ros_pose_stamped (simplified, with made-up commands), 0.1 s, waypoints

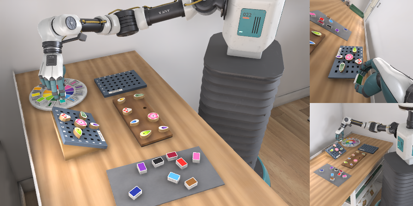R 468 -611 127, 0 0 -100, 93 36 0, 28, tips 15 25 124, 24 68 125, 6 68 125, -10 42 59, -21 41 53. Base. Camera 1206 -68 703, -78 -21 -58, -27 96 1
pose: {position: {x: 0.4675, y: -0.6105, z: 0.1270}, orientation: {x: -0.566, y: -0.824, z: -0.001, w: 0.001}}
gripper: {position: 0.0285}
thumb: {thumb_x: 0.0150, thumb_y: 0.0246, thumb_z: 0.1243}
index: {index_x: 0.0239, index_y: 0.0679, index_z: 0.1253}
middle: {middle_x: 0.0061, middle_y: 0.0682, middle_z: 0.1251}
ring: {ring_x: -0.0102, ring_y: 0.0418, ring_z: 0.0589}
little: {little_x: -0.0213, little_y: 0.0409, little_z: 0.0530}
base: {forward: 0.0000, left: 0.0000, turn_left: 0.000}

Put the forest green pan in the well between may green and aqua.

pose: {position: {x: 0.4301, y: -0.6772, z: 0.1162}, orientation: {x: -0.578, y: -0.816, z: 0.000, w: 0.000}}
gripper: {position: 0.0137}
thumb: {thumb_x: 0.0153, thumb_y: 0.0309, thumb_z: 0.1232}
index: {index_x: 0.0237, index_y: 0.0649, index_z: 0.1246}
middle: {middle_x: 0.0059, middle_y: 0.0647, middle_z: 0.1237}
ring: {ring_x: -0.0100, ring_y: 0.0415, ring_z: 0.0586}
little: {little_x: -0.0204, little_y: 0.0401, little_z: 0.0527}
base: {forward: 0.0000, left: -0.0001, turn_left: 0.000}
